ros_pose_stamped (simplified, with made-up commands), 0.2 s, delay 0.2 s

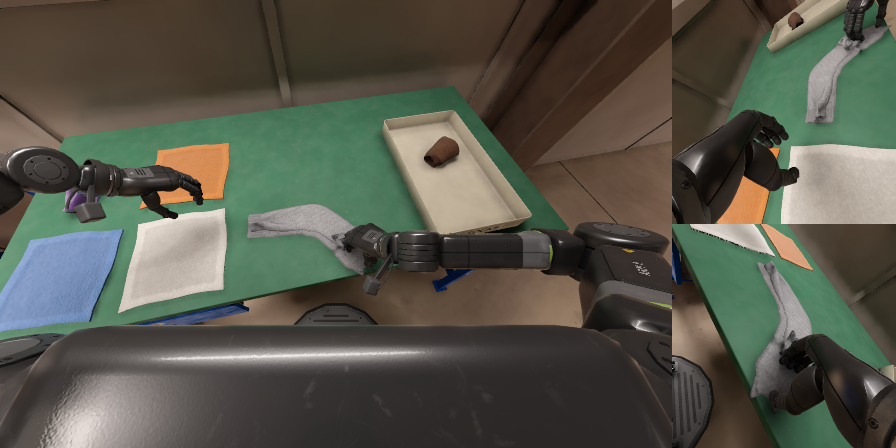R 282 -61 835, 1 1 -100, 71 70 1, 44, tips 15 17 124, 21 76 125, 4 76 125, -12 77 122, -28 78 109. L 361 365 952, 0 -1 -100, -69 72 0, 46, tips 15 -16 124, 21 -77 125, 4 -77 125, -13 -78 122, -28 -80 109. Base. Head 0 60. Camera 64 2 1406, 48 0 -88, 0 -100 0
right_pose: {position: {x: 0.2822, y: -0.0606, z: 0.8354}, orientation: {x: 0.386, y: 0.923, z: 0.007, w: 0.001}}
right_gripper: {position: 0.0438}
right_thumb: {thumb_x: 0.0148, thumb_y: 0.0174, thumb_z: 0.1240}
right_index: {index_x: 0.0214, index_y: 0.0763, index_z: 0.1251}
right_middle: {middle_x: 0.0038, middle_y: 0.0761, middle_z: 0.1250}
right_ring: {ring_x: -0.0123, ring_y: 0.0769, ring_z: 0.1218}
right_little: {little_x: -0.0277, little_y: 0.0784, little_z: 0.1095}
left_pose: {position: {x: 0.3612, y: 0.3653, z: 0.9519}, orientation: {x: 0.372, y: -0.928, z: 0.003, w: 0.000}}
left_gripper: {position: 0.0459}
left_thumb: {thumb_x: 0.0148, thumb_y: -0.0164, thumb_z: 0.1244}
left_index: {index_x: 0.0210, index_y: -0.0771, index_z: 0.1253}
left_middle: {middle_x: 0.0039, middle_y: -0.0774, middle_z: 0.1253}
left_ring: {ring_x: -0.0127, ring_y: -0.0781, ring_z: 0.1218}
left_little: {little_x: -0.0278, little_y: -0.0801, little_z: 0.1094}
base: {forward: 0.0000, left: 0.0000, turn_left: 0.000}
head: {pan: 0.000, tilt: 1.051}

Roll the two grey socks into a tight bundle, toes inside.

right_pose: {position: {x: 0.2818, y: -0.0605, z: 0.8329}, orientation: {x: 0.386, y: 0.923, z: 0.006, w: 0.001}}
right_gripper: {position: 0.0393}
right_thumb: {thumb_x: 0.0155, thumb_y: 0.0208, thumb_z: 0.1242}
right_index: {index_x: 0.0205, index_y: 0.0728, index_z: 0.1254}
right_middle: {middle_x: 0.0044, middle_y: 0.0756, middle_z: 0.1261}
right_ring: {ring_x: -0.0123, ring_y: 0.0724, ring_z: 0.1218}
right_little: {little_x: -0.0277, little_y: 0.0739, little_z: 0.1095}
left_pose: {position: {x: 0.3611, y: 0.3653, z: 0.9519}, orientation: {x: 0.372, y: -0.928, z: 0.003, w: 0.000}}
left_gripper: {position: 0.0458}
left_thumb: {thumb_x: 0.0150, thumb_y: -0.0169, thumb_z: 0.1241}
left_index: {index_x: 0.0210, index_y: -0.0772, index_z: 0.1253}
left_middle: {middle_x: 0.0039, middle_y: -0.0774, middle_z: 0.1254}
left_ring: {ring_x: -0.0126, ring_y: -0.0785, ring_z: 0.1218}
left_little: {little_x: -0.0273, little_y: -0.0800, little_z: 0.1094}
base: {forward: 0.0002, left: 0.0001, turn_left: 0.000}
